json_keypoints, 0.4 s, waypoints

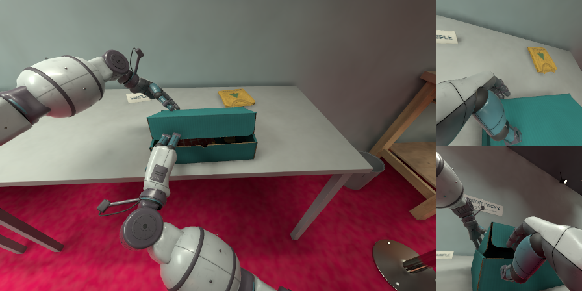R 669 127 103, 90 4 -43, 40 -44 80, 50, tips 21 23 153, 30 92 155, 6 94 154. L 920 131 117, -39 -70 -60, -85 2 53, 89, tips 22 -3 153, 30 -113 154, 6 -114 154. Base. Head -5 42. Camera 247 -7 491, 74 -7 -67, -9 -100 0
{"right": {"points": [560.5, 122.8, 154.4, 654.6, 142.7, 74.6, 682.8, 112.2, 130.7], "thumb": [21.2, 22.7, 153.1], "index": [29.9, 92.3, 154.8], "middle": [6.0, 93.5, 154.4]}, "left": {"points": [967.4, 214.4, 189.1, 873.8, 132.1, 146.1, 966.5, 129.7, 88.0], "thumb": [21.5, -3.5, 153.3], "index": [29.6, -112.8, 154.5], "middle": [5.8, -113.7, 154.4]}, "base": [0.0, 0.0, 0.000], "head": [-0.089, 0.734]}

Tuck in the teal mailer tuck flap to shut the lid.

{"right": {"points": [567.3, 122.7, 152.9, 660.6, 142.9, 72.0, 689.8, 111.6, 129.4], "thumb": [21.4, 22.8, 153.1], "index": [29.9, 95.2, 154.6], "middle": [6.3, 93.3, 154.6]}, "left": {"points": [967.4, 214.2, 188.4, 874.3, 131.8, 145.4, 965.4, 129.4, 87.8], "thumb": [21.1, -3.2, 153.2], "index": [29.5, -112.6, 154.5], "middle": [5.0, -110.2, 154.4]}, "base": [-0.1, 0.0, 0.000], "head": [-0.090, 0.732]}
